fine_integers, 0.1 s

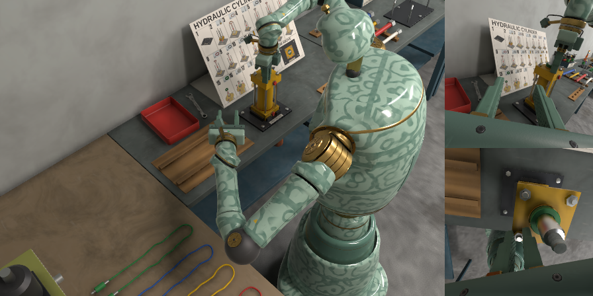R 391 -200 211, 0 0 -100, -5 -100 0, 12. L 434 52 235, 35 -93 -3, -94 -35 0, 44. Base. Camera -29 1064 1271, 30 -61 -73, -92 -40 -4
39119,-20031,21056,-31369,792,23,1224,43414,5197,23522,14980,-10374,14514,4385,0,0,0

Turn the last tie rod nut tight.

39111,-19971,21050,-31358,808,4,10,43407,5208,23523,14978,-10374,14516,4385,7,6,-2
